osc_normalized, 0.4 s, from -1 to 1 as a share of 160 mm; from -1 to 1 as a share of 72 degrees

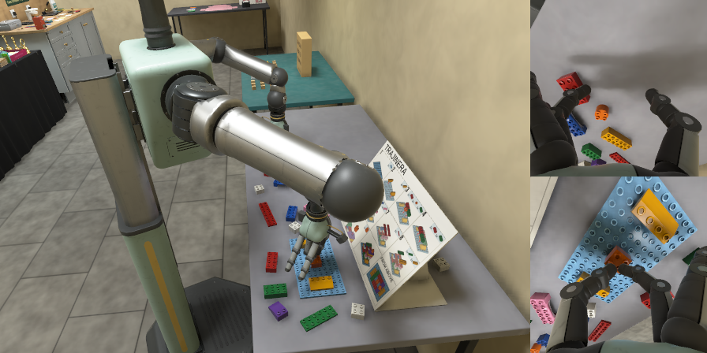R 320 -302 802, 0 0 -100, -91 -41 0, 1, tips 0 -12 144, 23 100 132, 0 7 144, -23 100 132. L 476 259 820, 0 1 -100, 92 39 0, 76, tips 0 48 145, 23 -102 129, 0 -46 146, -23 -101 131. Base. Camera -56 -893 1558, 31 77 -57, 91 -41 -6

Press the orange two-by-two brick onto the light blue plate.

[-0.011, -0.007, -0.040, 0.000, 0.001, 0.006, 0.98, 0.000, -0.052, 0.033, 0.000, 0.012, -0.013, 0.000, 0.074, 0.047, 0.000, 0.012, -0.013, 0.000, 0.000, 0.000, 0.000, 0.000, 0.000, -0.21, 0.000, 0.000, 0.000, 0.000, 0.000, 0.000, 0.000, 0.000, 0.000, 0.000, 0.000, 0.000, 0.000, 0.000, 0.000]
